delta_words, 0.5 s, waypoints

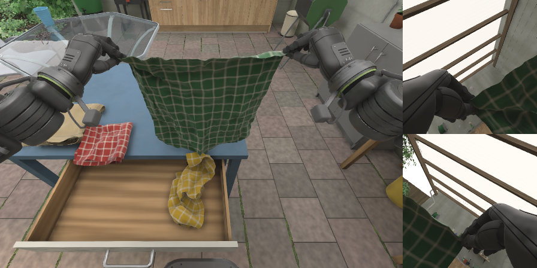R 187 174 373, -34 46 82, -18 -89 43, 0, tips 12 39 105, 18 44 106, 4 38 105, -10 39 103, -23 40 92. L -176 185 372, 33 47 82, -17 88 -44, 0, tips 10 -37 105, 19 -41 105, 3 -43 107, -10 -38 102, -23 -40 92. Base. Head 0 50. Camera 1364, 0 77 64, 100 0 0

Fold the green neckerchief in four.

R right 1 down 16 near 28 ccw 10t502517493i498488495m500496498r500500500l500500500 L left 2 down 15 near 28 cw 10t504484493i498509495m500507497r500499500l500499500 E499500
